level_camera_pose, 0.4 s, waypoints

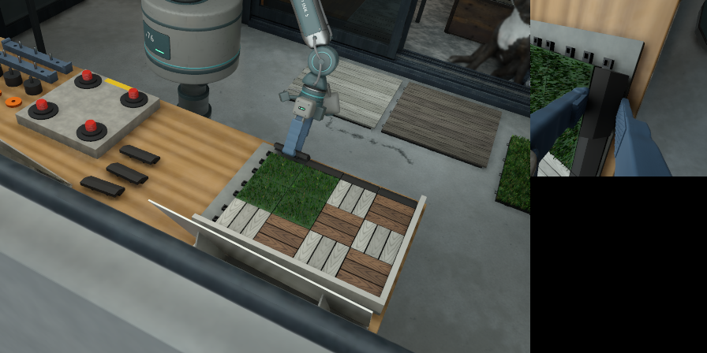R 158 890 1064, -20 91 -36, 42 41 81, 42. Base. Camera 919, 6 68 73, 100 -8 0
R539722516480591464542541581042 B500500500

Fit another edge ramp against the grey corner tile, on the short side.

R540723516480591464542541581053
